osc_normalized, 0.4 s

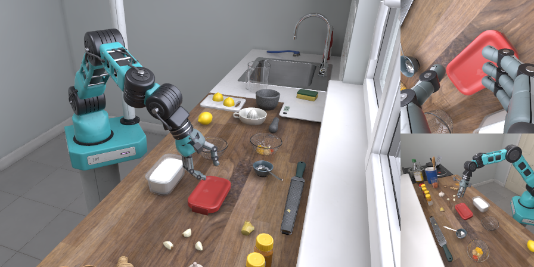R 624 241 138, 22 42 -88, 11 -91 -40, 40, tips 0 -32 122, 19 23 123, 0 23 124, -19 23 124. Camera 1345 -89 674, -81 35 -47, 40 92 -1

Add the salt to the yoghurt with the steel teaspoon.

[0.004, 0.383, -0.058, 0.361, -0.091, 0.102, 0.41, 0.000, 0.019, -0.006, 0.000, -0.003, 0.000, 0.000, -0.003, 0.000, 0.000, 0.004, -0.006]
